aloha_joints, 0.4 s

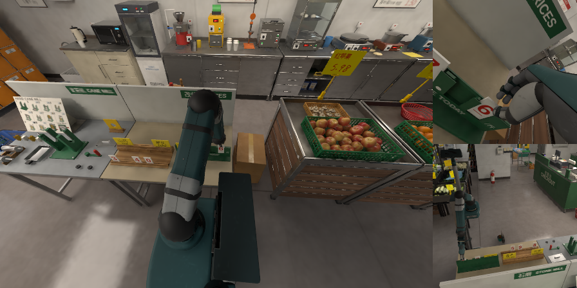R joints 102 47 112 -20 -11, -45 -556 934, -13 -6 -99, -5 -100 7, 15, tips 15 31 124, 23 60 125, 6 61 125. Torso joints 762. Base. Head -86 50. Camera -55 95 1710, 4 -64 -77, -100 -7 0
[1.772, 0.818, 1.947, -0.345, -0.188, 0.15, 0.015, 0.031, 0.124, 0.023, 0.060, 0.125, 0.006, 0.061, 0.125, 0.762, 0.000, 0.000, 0.000, -1.502, 0.874]

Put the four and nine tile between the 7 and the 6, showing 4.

[1.663, 0.693, 2.076, -0.375, -0.041, 0.30, 0.015, 0.024, 0.124, 0.023, 0.069, 0.126, 0.006, 0.068, 0.126, 0.762, 0.000, 0.000, 0.000, -1.501, 0.874]
